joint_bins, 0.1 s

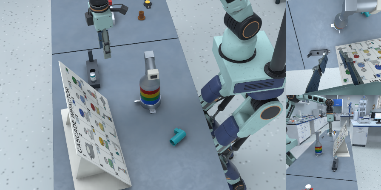R joints -17 25 -21 82 9 75 -15, 555 22 1070, 1 -1 -100, -19 98 -1, 50. Torso joints 321. Base. Camera 552 1170 2068, -7 -66 -74, -99 15 -3

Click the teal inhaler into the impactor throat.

139 135 135 122 127 126 90 93 128 128 128 128
